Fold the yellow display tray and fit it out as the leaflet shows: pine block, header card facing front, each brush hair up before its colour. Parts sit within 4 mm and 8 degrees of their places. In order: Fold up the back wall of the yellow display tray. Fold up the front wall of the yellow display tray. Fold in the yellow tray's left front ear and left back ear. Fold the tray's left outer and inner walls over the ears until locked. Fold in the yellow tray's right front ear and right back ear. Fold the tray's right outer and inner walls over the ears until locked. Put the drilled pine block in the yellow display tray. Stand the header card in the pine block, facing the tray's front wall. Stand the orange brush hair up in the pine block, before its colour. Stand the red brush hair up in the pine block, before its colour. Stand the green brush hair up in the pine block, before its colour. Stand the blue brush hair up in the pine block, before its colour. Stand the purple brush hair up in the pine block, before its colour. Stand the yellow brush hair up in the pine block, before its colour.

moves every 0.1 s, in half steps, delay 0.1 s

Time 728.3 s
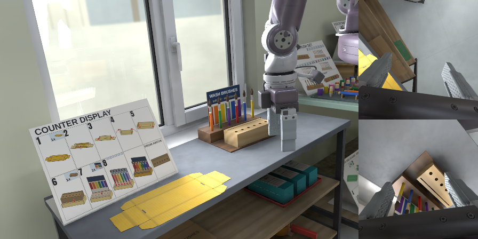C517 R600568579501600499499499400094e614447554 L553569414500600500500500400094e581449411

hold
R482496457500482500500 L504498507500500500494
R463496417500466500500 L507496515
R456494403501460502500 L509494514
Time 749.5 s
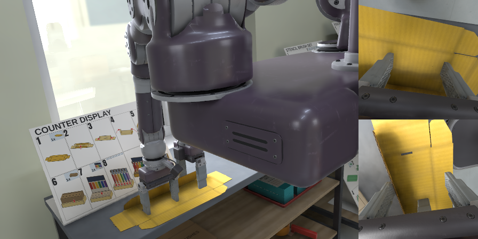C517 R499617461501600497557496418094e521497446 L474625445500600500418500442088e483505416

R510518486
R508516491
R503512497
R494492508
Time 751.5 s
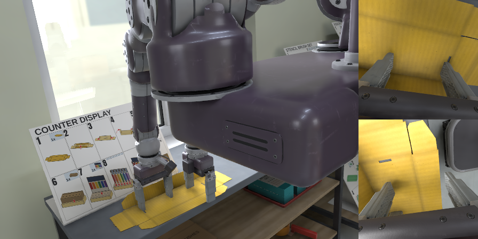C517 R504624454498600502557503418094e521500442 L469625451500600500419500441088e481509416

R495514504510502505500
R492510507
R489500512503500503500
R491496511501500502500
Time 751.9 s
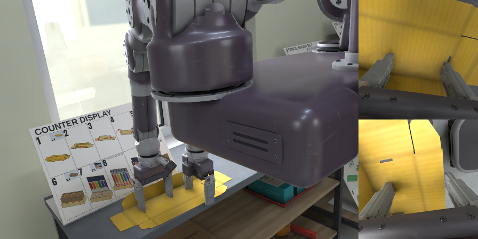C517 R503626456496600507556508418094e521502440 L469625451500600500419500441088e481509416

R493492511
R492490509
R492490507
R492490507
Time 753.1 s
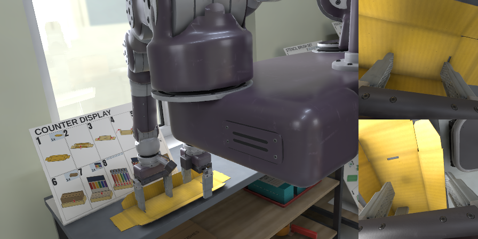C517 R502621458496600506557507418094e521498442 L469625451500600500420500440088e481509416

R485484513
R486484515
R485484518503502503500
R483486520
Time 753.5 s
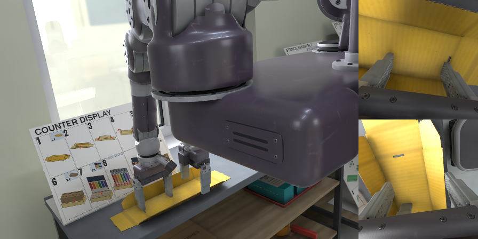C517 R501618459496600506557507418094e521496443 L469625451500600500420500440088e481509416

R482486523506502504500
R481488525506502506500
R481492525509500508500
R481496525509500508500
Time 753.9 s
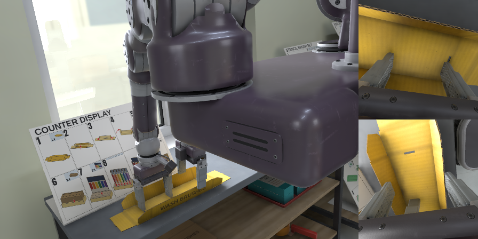C517 R498615463493599510556512418094e521494443 L469625451500600500420500440088e481509416

R482498523508502506500
R482504523508502504500
R485510519506500504500
R488514516
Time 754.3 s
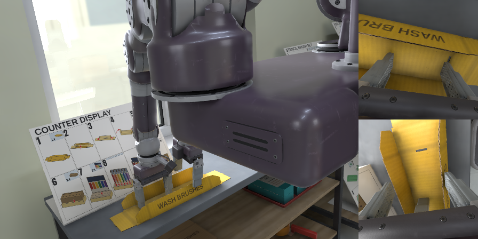C517 R495616467490598515556518419094e523495442 L469625451500600500420500440088e481509416

R490516514
R491518511499500498500
R495518510494500496500
R501514504486500490500
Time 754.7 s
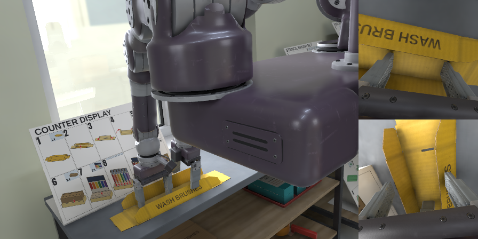C517 R493619470491599514556517419094e522499444 L469625451500600500420500440088e481509416

R504510499481500487500
R508504491484500490500
R512500484492500494500
R514500479497500497500
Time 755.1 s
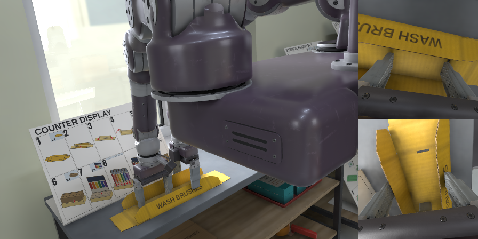C517 R494620468499600501557502418094e521501447 L469625451500600500420500440088e481509416

R514502479
R508502487
hold
hold
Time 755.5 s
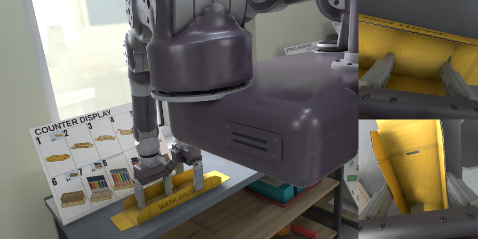C517 R496620465500600500557501418094e520500446 L469625451500600500420500440088e481509416

hold
L503490495
L503460495
L500434500
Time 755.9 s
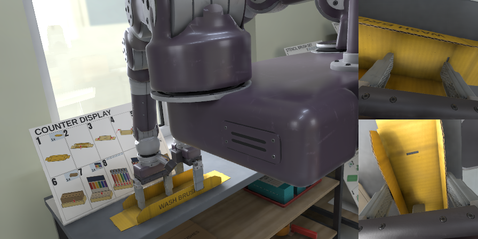C517 R496620465500600500557500418094e520500446 L469623451500600500420500440088e481508416

R503498497 L501432496500498500506
L493456485500472500500
L484484476500446500500
L478498471500436500500
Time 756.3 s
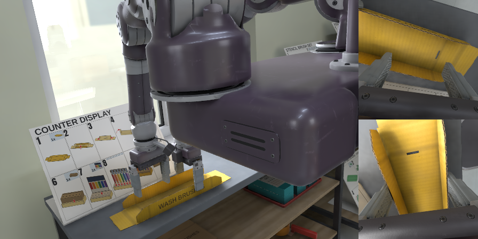C517 R496620465500600500557500418094e520500446 L468612449500600501429500429094e480494416

L478498471498436501500
L478496471500436500500
L479498469500434500500
L479498469500434500500
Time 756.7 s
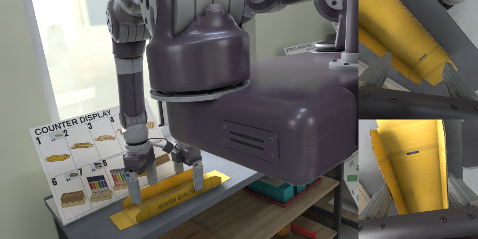C517 R496620465500600500557500418094e520500446 L463612443500600500472500404094e476492414

L478498471500436500500
L480498471498436501500
L481498473500436500500
L479498473500434500500
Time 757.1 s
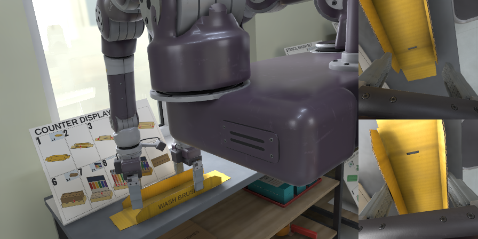C517 R496620465500600500557500418094e520500446 L458611436500600500522500403094e472491411

L480498471500434500500
L479498469500434500500
L481498473499440503500
L489498485498464501500
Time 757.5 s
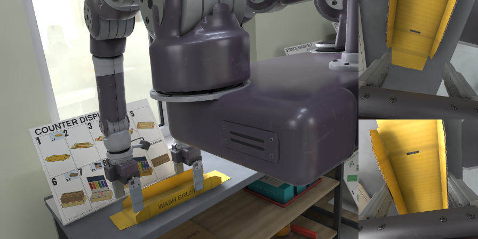C517 R496620465500600500557500418094e520500446 L453611430500600500567500426094e467490408

L498498494
hold
hold
hold
hold
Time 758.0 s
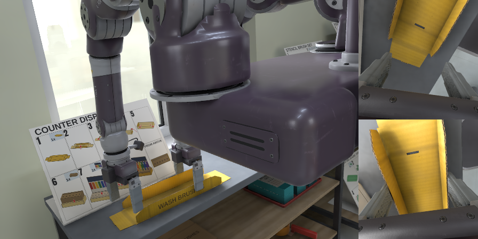C517 R496620465500600500557500418094e520500446 L452611429500600499574499433094e466489407

L497536505501502502500
L491566511503504501500
L484548522
L482514529501502502500
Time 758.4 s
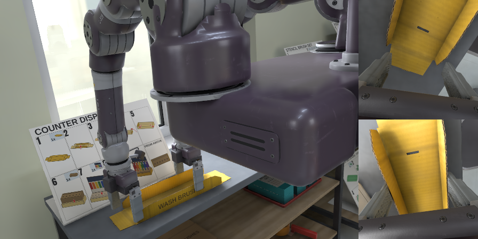C517 R496620465500600500557500418094e520500446 L451620431500600500573500432094e465497408

L492500521501512502500
L506498511503522501500
L511498507502526499500
L511498507500526500476
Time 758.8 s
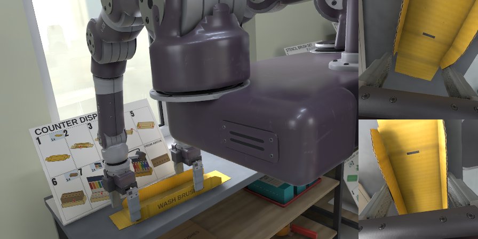C517 R496620465500600500557500418094e520500446 L450621435500600500565500424094e466501408

L513498502500516500500
L513498496500504500460
L514498498500500500490
L516498503500500500490
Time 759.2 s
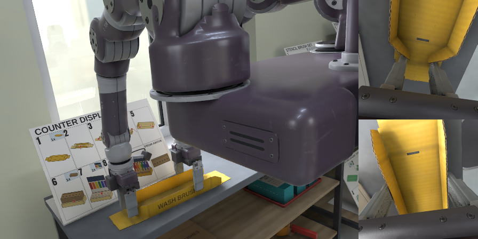C517 R496620465500600500557500418094e520500446 L452621436500600500557500418043e467501409

L523498512
L530498520
L535500522
L535500522
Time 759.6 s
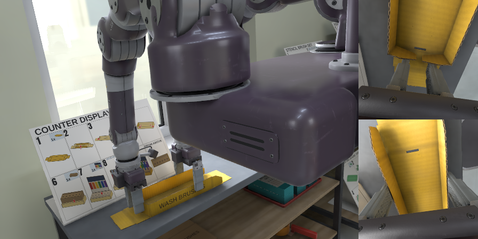C517 R496620465500600500557500418094e520500446 L456621438500600500557500418032e471501411

L529500518
L521498514502500499516
L513498506
L504498501500500500500
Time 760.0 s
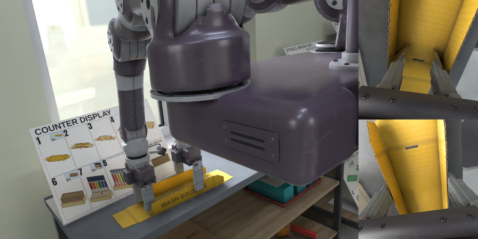C517 R496620465500600500557500418094e520500446 L462621443500600500558500418049e475502413

L502498499
hold
hold
hold
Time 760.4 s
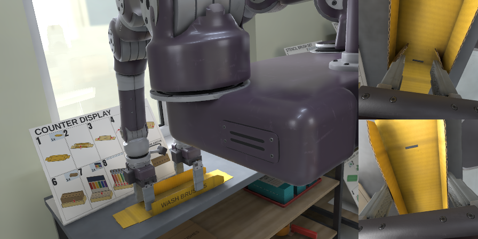C517 R496620465500600500557500418094e520500446 L463621443500600500558500418049e476502413

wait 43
L502498499500500500512
hold
L501500497
hold
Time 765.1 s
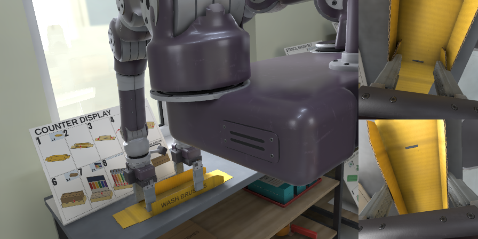C517 R496620465500600500557500418094e520500446 L463621443500600500558500418060e476502413

hold
hold
hold
hold
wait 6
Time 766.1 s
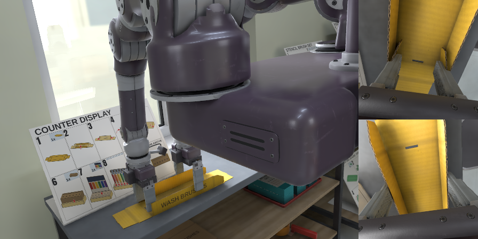C517 R496620465500600500557500418094e520500446 L463621443500600500558500418060e476502413

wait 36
L499498498500500500490
L488498489500500500490
L474498479501500502494
L456498468497500505500
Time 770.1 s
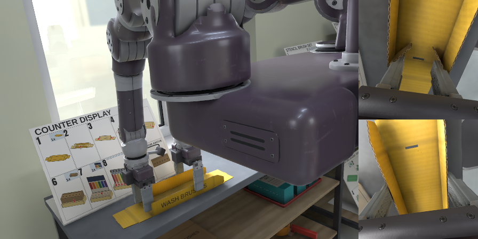C517 R496620465500600500557500418094e520500446 L461621441500600500558500418050e475502413

L440500456493500511540
L432500451487500519540
L434500452483500525536
L459498471487500519500
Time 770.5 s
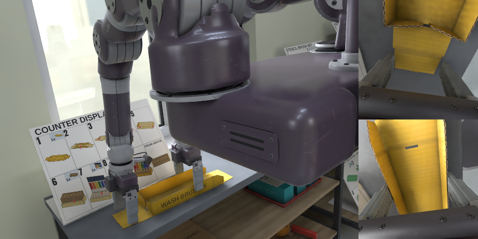C517 R496620465500600500557500418094e520500446 L447622432490599493557500418084e469502409

L486496490
hold
hold
hold
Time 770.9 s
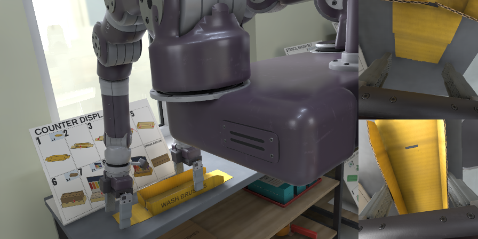C517 R496620465500600500557500418094e520500446 L444622429484598489557500418094e468503408

hold
L503504503
L506508506
L509508508
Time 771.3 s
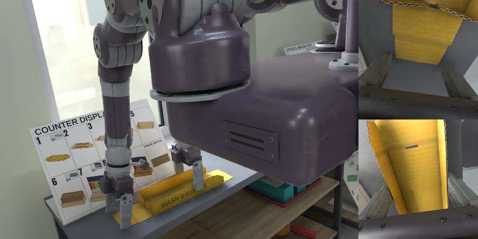C517 R496620465500600500557500418094e520500446 L444622430484598489557500418094e469504409

L511508507
L506508504
L503506501
L501504497
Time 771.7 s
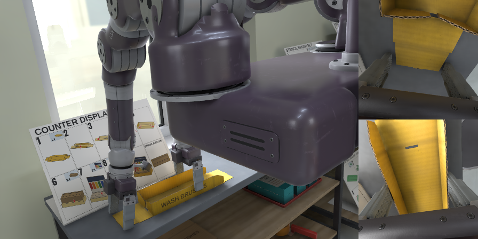C517 R496620465500600500557500418094e520500446 L445624432484598489557500418094e470507409

L501506497500500500487
R502498499
hold
L501506497500502500500
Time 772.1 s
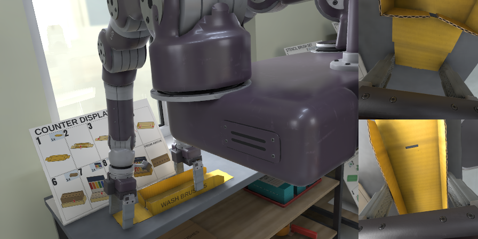C517 R496620465500600500557500418094e520500446 L445624432484598489558500418084e470507409

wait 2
L501496496
L501484497
L504472501
L509462503
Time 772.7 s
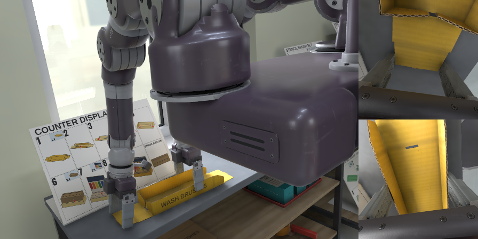C517 R496620465500600500557500418094e520500446 L445623432484598489557500418084e470505409

L514460506503500495500
L518462511507500489500
L521466514510500484500
L526470515512498484500
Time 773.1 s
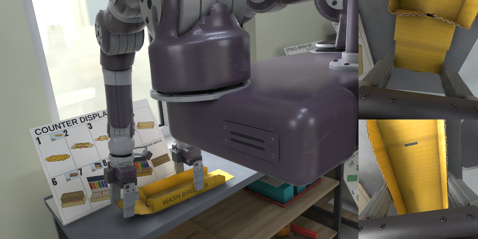C517 R496620465500600500556500417094e520499446 L448615433487599492557500418084e470497410

L529476518512498484500
L530480520508500487500
L532486521506500492500
L531490519
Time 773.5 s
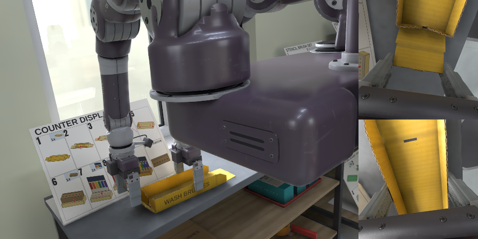C517 R496620465500600500556500417094e520500446 L454610437498600499557500418084e470490410

L521496512
L508498504
hold
hold
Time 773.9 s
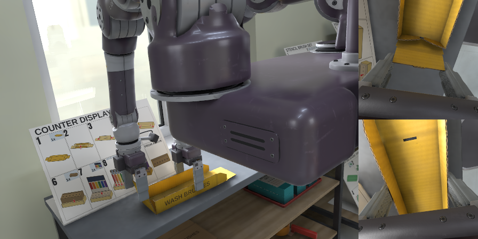C517 R496620465500600500557500418094e520500446 L458609440500600500557500418084e472490412

L501498497500500500510
hold
hold
hold
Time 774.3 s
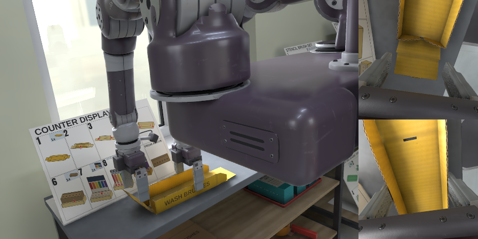C517 R496620465500600500557500418094e520500446 L458609440500600500557500418094e472490412

L502498499
L505486503
L509476503500504500466
L509482501500528500500
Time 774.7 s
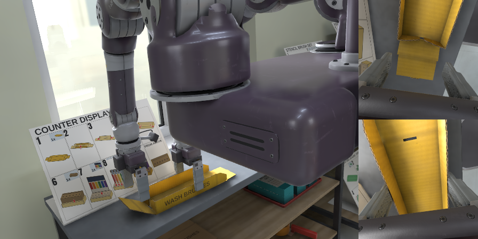C517 R496620465500600500557500418094e520500446 L458608440500600500557500418094e472489412

L506494500500554500500
L506498498500566500500
L506498498500568500500
L508498498500568500500
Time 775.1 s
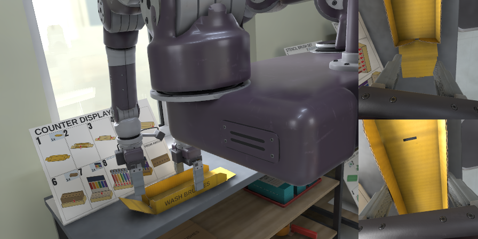C517 R496620465500600500557500418094e520500446 L460606441500600500525500403060e473487412

L508498498500568500500
L506498498500566500500
L506498498500566500500
L506498498500568500500
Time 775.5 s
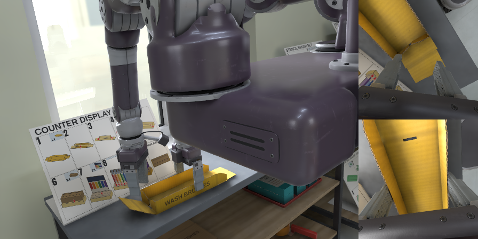C517 R496620465500600500557500418094e520500446 L461606440500600500480500402060e474486412

L506498498500568500500
L506498498500566500500
L505498496500562500500
L505498496500538500500
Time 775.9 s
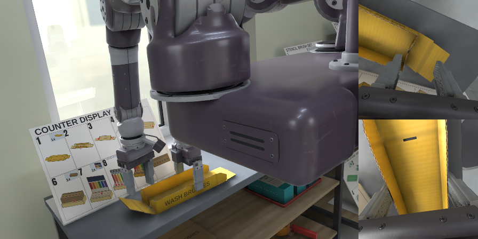C517 R496620465500600500557500418094e520500446 L462606440500600500429500430060e475486412

L503500497500512500500
hold
L502498499500500500500
hold
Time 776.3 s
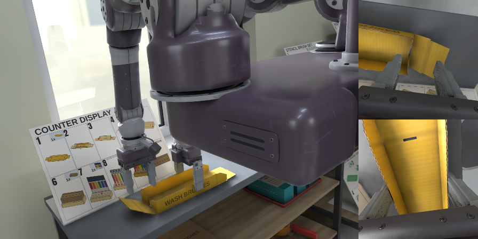C517 R496620465500600500557500418094e520500446 L462606440500600500418500443060e475486412

L494498496500500500460
L466496479500500500460
L435496462500498500460
L420502454500498500490
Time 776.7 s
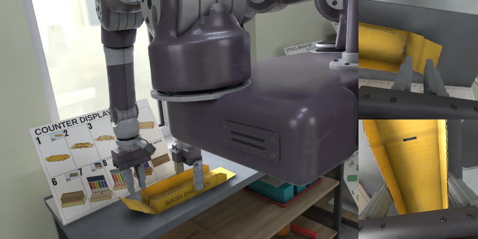C517 R496620465500600500557500418094e520500446 L457606437500600500418500443015e472486411

L425512457
L455542472
L484566490499500503500
L503542501
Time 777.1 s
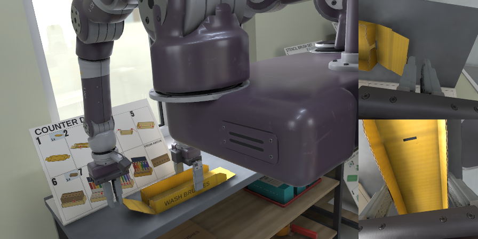C517 R496620465500600500557500418094e520499446 L444613430501600500418501443014e462491405

L513500506
L518478509
L521472512501500502512
L524470515
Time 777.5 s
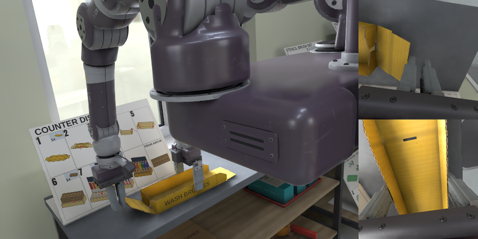C517 R496620465500600500557500418094e520499446 L446613432500600500418500443016e463494406

L526468517500500500512
L530470520
Re498502501 L532474521499500498512e518478517
L531480519
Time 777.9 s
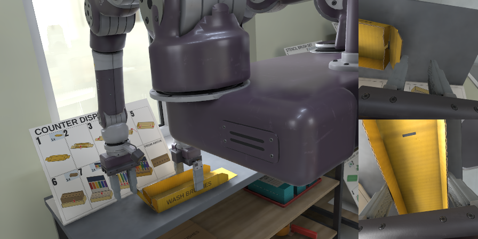C517 R496620465500600500557500418094e520500446 L452607436499600500418499443050e468488409

L529488518
L529494518
L530498520
L529506518
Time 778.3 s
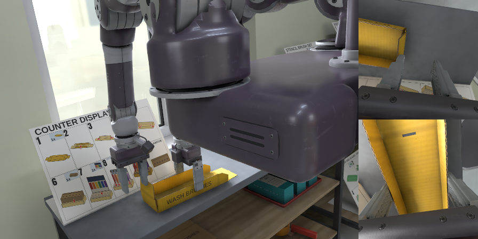C517 R496620465500600500557500418094e520499446 L459605440500600500418500443050e472485412

L526512517
L521520514
L520524510
L515526508
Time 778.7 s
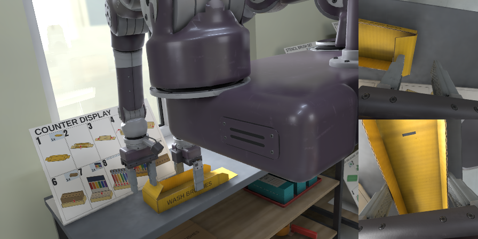C517 R496620465500600500557500418094e520499446 L464608444500600499418500443050e476489414

L510526505
L509518503
L509510503501500502496
L507514502
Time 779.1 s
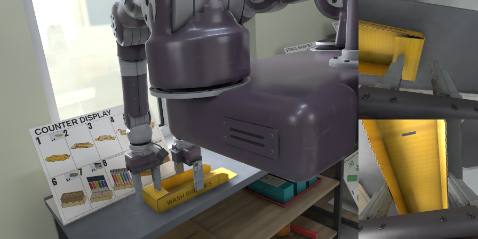C517 R496620465500600500557500418094e520499446 L466613446500600500418500443050e478494415

L504522501502500499490
L501524497
L497522497500500500491
L496520495
